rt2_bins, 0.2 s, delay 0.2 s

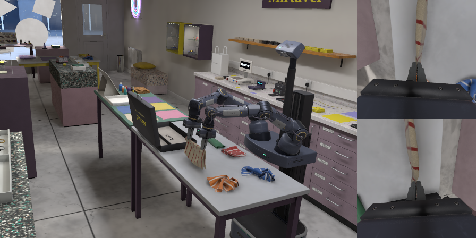R 680 -100 992, 17 0 -99, 98 -2 17, 2. L 684 86 993, 17 0 -99, -98 2 -17, 2. Base. Camera 1677 1731 1774, -43 -85 -30, -90 44 4

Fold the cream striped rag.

0 128 128 128 128 128 128 245 128 128 128 128 128 128 255 128 128 128
